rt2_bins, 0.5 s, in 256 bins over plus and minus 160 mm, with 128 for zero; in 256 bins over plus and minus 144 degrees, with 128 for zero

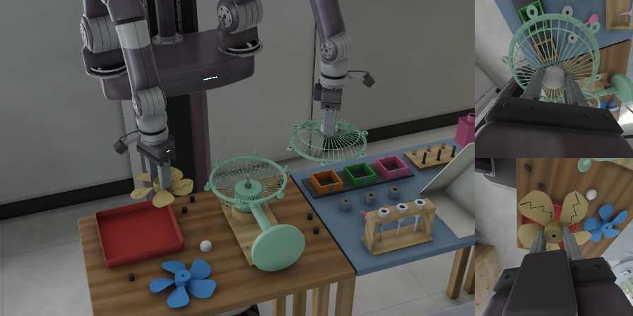R 387 -133 908, -1 1 -100, 90 43 -1, 36. L 384 328 967, -1 -1 -100, 87 -49 0, 42. Base. Camera 1607 -294 1792, -79 24 -56, 30 95 -3

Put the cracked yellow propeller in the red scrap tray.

0 124 82 66 128 128 128 255 128 127 128 128 128 128 169 128 128 128
